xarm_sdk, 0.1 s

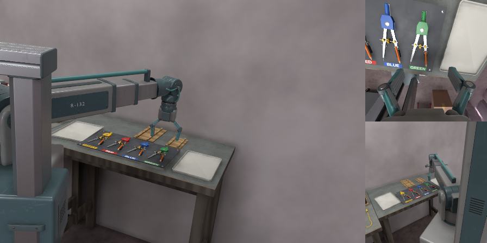R 443 -476 116, 0 0 -100, -24 -97 0, 95. Base. Camera -797 -334 607, 94 -16 -31, -12 -98 13
arm.set_servo_cartesian([443.2, -476.0, 116.1, 179.9, 0.1, -14.2])
arm.set_gripper_position(844)
base.move(0.0, 0.0, 0.0)

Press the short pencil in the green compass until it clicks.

arm.set_servo_cartesian([445.2, -477.0, 117.3, 180.0, 0.1, -14.2])
arm.set_gripper_position(848)
base.move(0.1, 0.1, 0.0)
